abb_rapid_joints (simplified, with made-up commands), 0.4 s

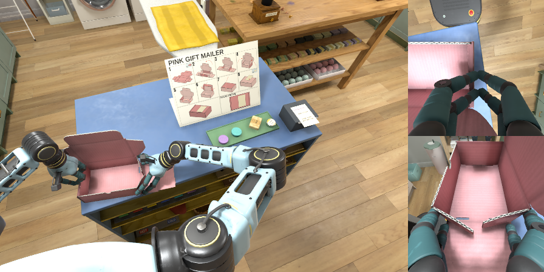R joints 59 56 -94 102 118 -33 19, 423 -87 828, 6 75 -65, 100 -7 0, 112, tips 18 -68 130, 19 82 121, -19 64 132, -19 -60 134. L joints 49 33 -59 101 58 -101 -41, 455 130 874, 1 0 -100, 11 99 0, 0, tips 18 9 131, 19 -3 127, -19 -1 128, -19 11 131. Torso joints 711. Base. Camera 26 -212 1627, 53 -17 -83, -27 -96 2
T_ROB_R: MoveAbsJ [59.2,56.5,-93.6,101.6,117.6,-33.2,18.6], v10, fine, tool0;
T_ROB_R: g_MoveTo 111.7;
T_ROB_R: Set_thumb [17.9,-68.2,130.2];
T_ROB_R: Set_index [18.6,81.8,121.2];
T_ROB_R: Set_middle [-18.6,64.1,131.7];
T_ROB_R: Set_ring [-18.6,-60.2,133.5];
T_ROB_L: MoveAbsJ [49.3,32.9,-59.1,101.1,57.6,-100.8,-40.6], v10, fine, tool0;
T_ROB_L: g_MoveTo 0.0;
T_ROB_L: Set_thumb [18.2,8.6,131.5];
T_ROB_L: Set_index [18.6,-2.6,126.9];
T_ROB_L: Set_middle [-18.6,-1.1,128.1];
T_ROB_L: Set_ring [-18.6,10.8,131.3];
Set_torso [710.7];
Set_base [0.0,0.0,0.0];

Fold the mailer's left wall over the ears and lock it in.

T_ROB_R: MoveAbsJ [58.8,55.9,-93.7,100.9,117.7,-33.0,18.2], v10, fine, tool0;
T_ROB_R: Set_thumb [18.1,-63.7,131.8];
T_ROB_R: Set_index [18.6,78.6,123.2];
T_ROB_R: Set_middle [-18.6,64.5,131.6];
T_ROB_R: Set_ring [-18.6,-65.2,131.9];
T_ROB_L: MoveAbsJ [48.5,31.4,-60.4,99.4,56.1,-99.2,-40.5], v30, fine, tool0;
T_ROB_L: g_MoveTo 0.2;
T_ROB_L: Set_thumb [18.2,6.7,129.7];
T_ROB_L: Set_index [18.6,-6.1,129.3];
T_ROB_L: Set_middle [-18.6,-3.1,129.1];
T_ROB_L: Set_ring [-18.6,4.8,129.0];
Set_torso [709.7];
Set_base [0.0,-0.1,0.0];
